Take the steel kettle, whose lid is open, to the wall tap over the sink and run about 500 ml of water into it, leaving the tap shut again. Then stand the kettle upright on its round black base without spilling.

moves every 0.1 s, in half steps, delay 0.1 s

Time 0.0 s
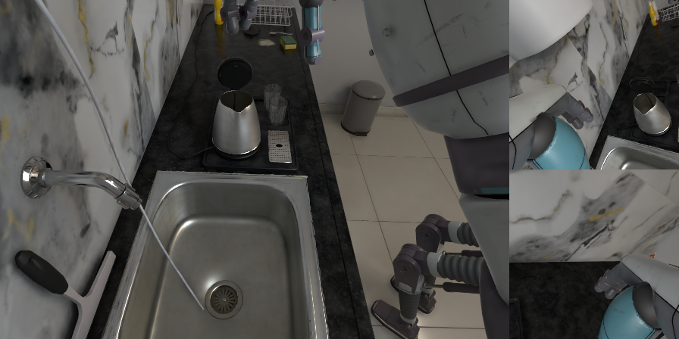C546 R530556513499600500430499572119t521486652i530630654m506630655e656540518 L505540360500600501570501428119t521514652i530370654m506370654e568563271

hold
L502504511502496500500t500497501i500503501m500504500
R500500500 L508512526504490501500t500493501i500507501m500507500
L512520545506482499500t500490501i500510501m500510500
L517526564508474499500t500489500i500510500m500511500
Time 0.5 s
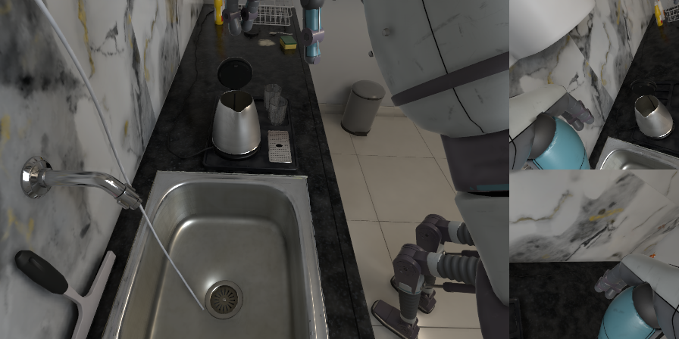C546 R530556513499600500430499572119t521486652i530630654m506630655e656540518 L506542363499600503573502432112t522509653i530376655m506375654e568564271

L521532575508470499500t500490500i500510500m500511500
L524534580510468500500t500490500i500510500m500511500
L522534581512466500500t500489500i500511500m500511500
L522534581514466501500t500488500i500510500m500511500
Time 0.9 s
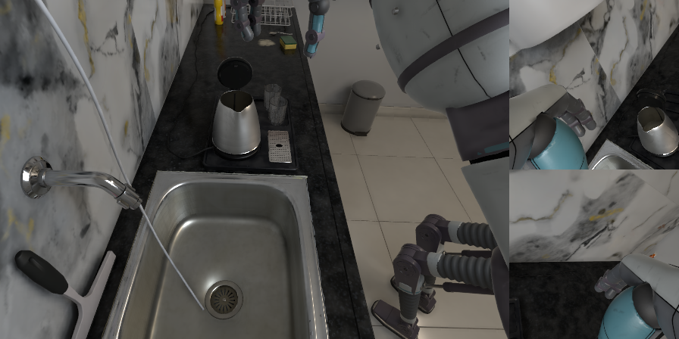C546 R530556513499600500430500572119t521486652i530630654m506630655e656540517 L510549380499600509587505451086t522496653i530389655m506389654e569559272

L520538581514466501500t500488500i500510500m500511500
L516544580514466502500t500489500i500511500m500511500
L508550579513468506500t500490500i500511500m500511500
L502554578513468508500t500491500i500511500m500511500
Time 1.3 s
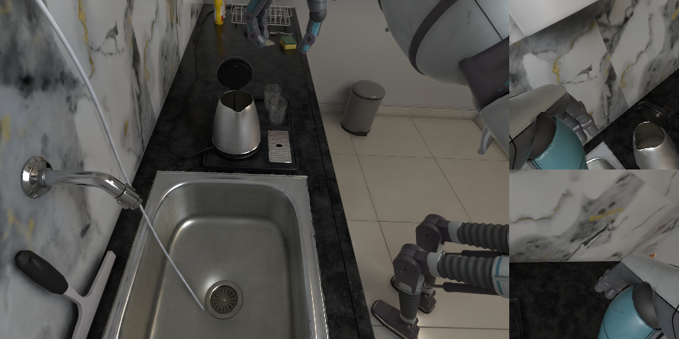C546 R530556513499600500430500572119t521486652i530630654m506630655e656540517 L514557398495598517596510475058t522482653i530403655m506403655e572545275

L496558577513468508500t500491500i500506500m500505500
L494560576513468508500t500498500i500505500m500505500
L494562576512468510500t500498500
L495564574512470510500t500501500m500501500
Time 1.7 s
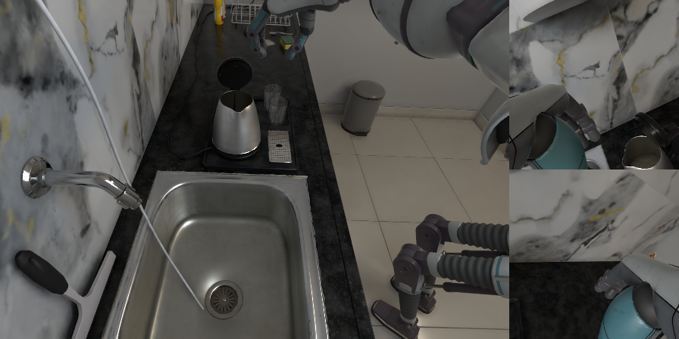C546 R530556513499600500430499572119t521486652i530630654m506630655e656540517 L512572417482596522598517503041t522474653i530412655m506412655e571525291

L491568570511474508500t500490498i500507498m500503499
L485576558509480508500t500499500i500501500m500501500
L480582541505486505500t500498500i500502500m500501500
L477586526t500502501i500497501
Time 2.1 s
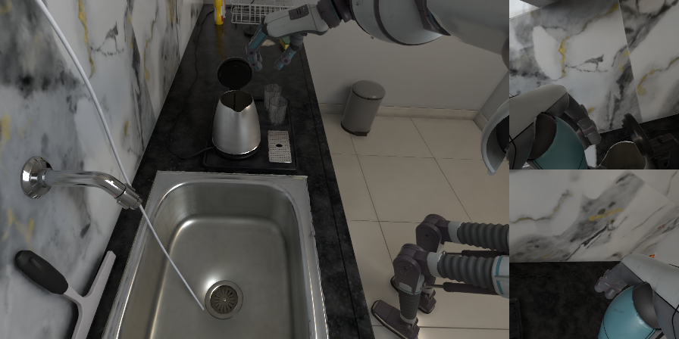C546 R530556513499600500430499572119t521486652i530630654m506630655e656540517 L509585429474594524596521519034t522470653i530416654m506414654e566516306

L479578516502500500500
L484564511
L491540506
hold
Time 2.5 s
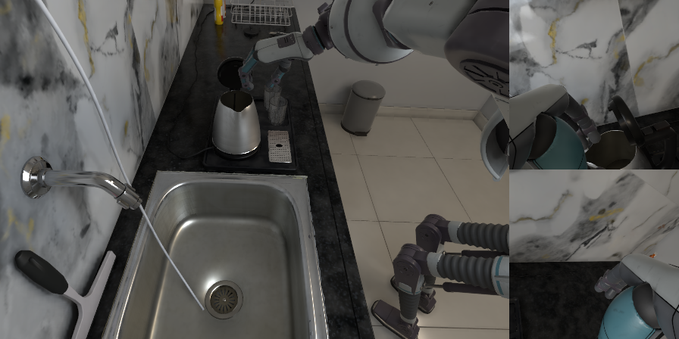C546 R529557513499600500430499572119t521486652i530630654m506630655e656540518 L505602433474593525596521520037t521471653i530414655m506414654e559519316

L500502500
hold
hold
L497510504
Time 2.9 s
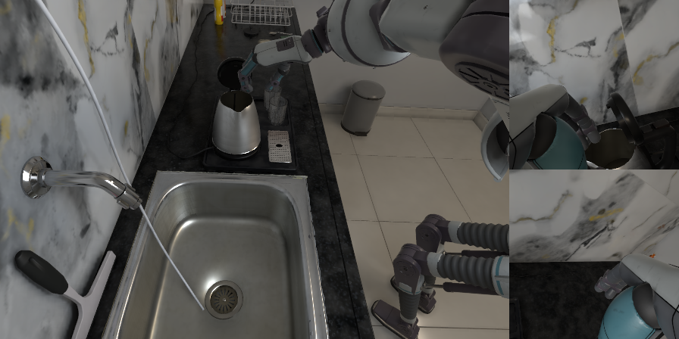C546 R530556513499600500430499572119t521486652i530630654m506630655e656540518 L505602433474593525596521520037t521471653i530414655m506414654e558520316

L492528509
L490540512
L489546514e485506528
L489546514e483508527
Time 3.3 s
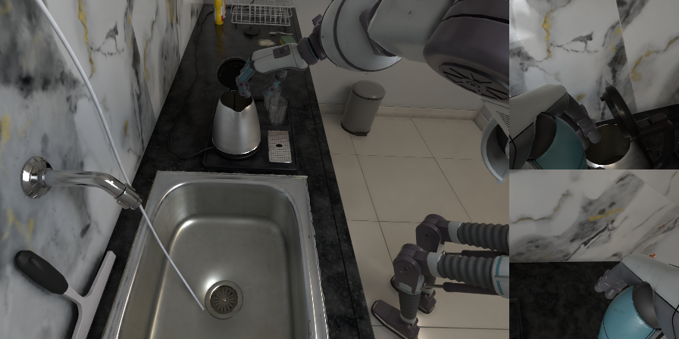C546 R530557513499600500430499572119t521486652i530630654m506630655e656540518 L503609435474593525596521520037t521471653i530414655m506414654e555521321

L491546515t500499500i500501500e481512527
L494542513500502498500m500501500e484512523
L498538510501502494500m499500500e487510516
L502532511503500494500t500498500i500501500m499500500
